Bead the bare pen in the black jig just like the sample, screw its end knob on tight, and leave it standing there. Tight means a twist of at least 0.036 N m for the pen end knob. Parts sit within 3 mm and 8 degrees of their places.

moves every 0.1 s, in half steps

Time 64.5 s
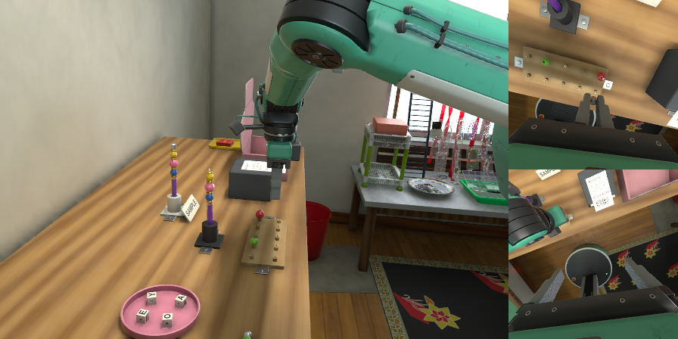C520 R549521469501600500529500596110e608480543 L516587446500600500503500600011e525495362

L440422465500464500500e503476456
L433426460500462500500e503480456
L432428458500462500500
L430430459500464500500
L431434461498464501500
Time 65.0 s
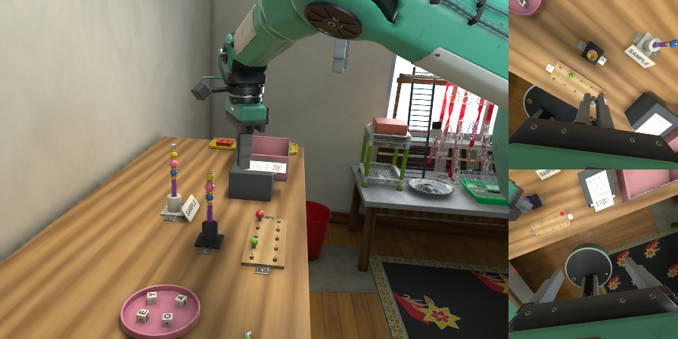C520 R549521469501600500529500596110e608480543 L498567436500600501469500595011e527486351

L433448460498462501500
L439466464498464501500e499504489
L452486471500474500500e496510496
L466496481500486500500
L484500490
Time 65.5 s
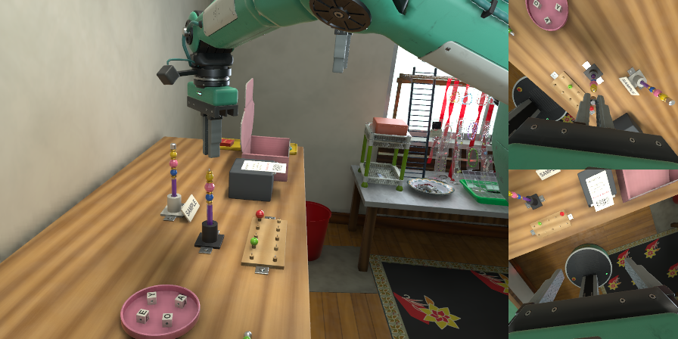C520 R549521469501600500529500596110e608480543 L483559427501600500445500584011e528485347

hold
hold
hold
hold
L504502503
L504506503
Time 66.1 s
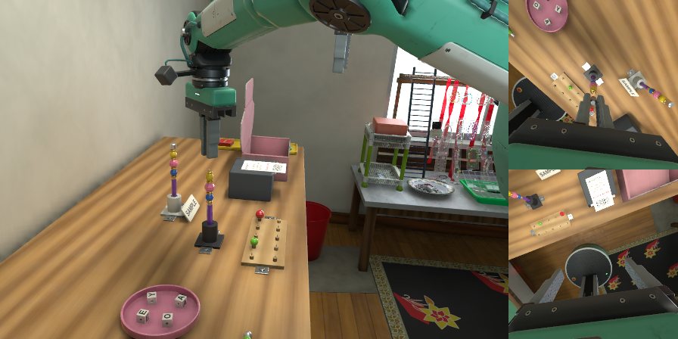C520 R549521469501600500529500596110e608480543 L482559426500600500445500583011e527485347

L503508501
L503510501
L503510501
L503510501
L503510501
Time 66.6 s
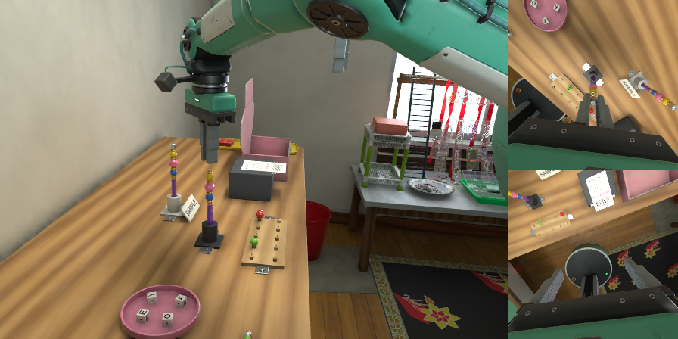C520 R549521469501600500529500596110e608480543 L482562426500600500445500583011e527486347

L503510501
L503510501
L503510501
L503510501
L503510501
